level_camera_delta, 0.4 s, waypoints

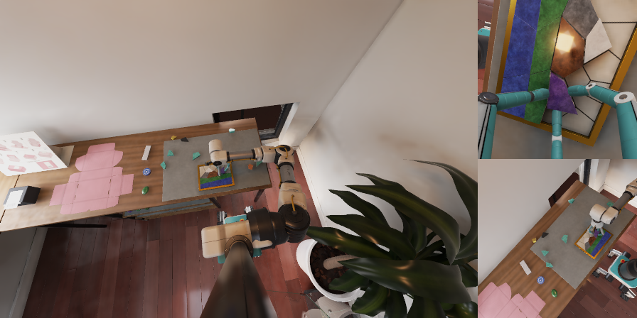R -120 1070 373, 3 99 -12, 8 12 99, 29, tips 0 -19 198, 21 11 199, -18 9 199. Base. Camera 1971, 0 92 40, 100 0 0

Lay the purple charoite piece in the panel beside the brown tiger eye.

R498507498500500500485t500513496i479487492m519491493 B500500500
